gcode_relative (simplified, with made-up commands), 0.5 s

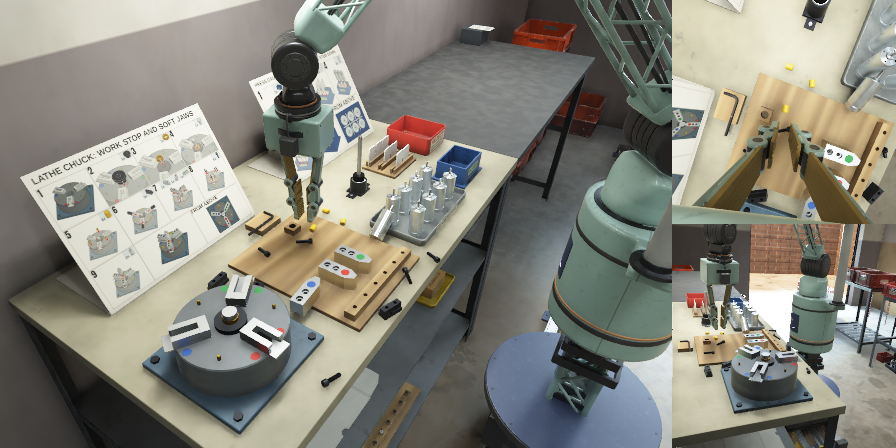R 651 426 98, 1 -6 -100, -97 -22 0, 20. Base. Camera 94 1133 701, 45 -67 -58, -83 -56 1

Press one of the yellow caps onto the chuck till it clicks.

G91 G1 X4.0 Y-13.3 Z-20.5 A-0.4 B-0.3 C0.0 S19.8
